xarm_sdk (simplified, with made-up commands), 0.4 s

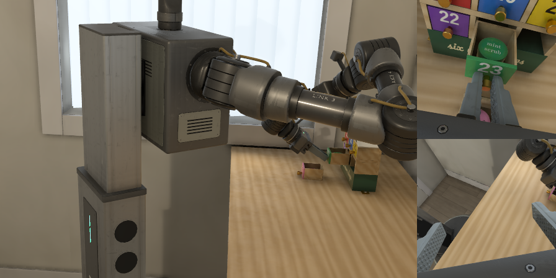R 392 -176 329, -10 78 -62, 99 12 -1, 110. L 652 15 79, 69 -46 -55, -56 -83 0, 12. Base. Camera -557 -1207 693, 49 81 -32, 86 -51 4
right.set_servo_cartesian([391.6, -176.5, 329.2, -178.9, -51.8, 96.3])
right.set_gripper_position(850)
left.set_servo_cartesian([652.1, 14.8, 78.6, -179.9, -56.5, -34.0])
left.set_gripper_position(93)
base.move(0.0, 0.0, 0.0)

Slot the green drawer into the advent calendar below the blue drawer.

right.set_servo_cartesian([391.7, -177.2, 329.0, -178.9, -51.8, 96.3])
left.set_servo_cartesian([698.1, -16.6, 76.9, -179.8, -56.4, -34.0])
left.set_gripper_position(1)
base.move(-0.2, 0.0, 0.1)
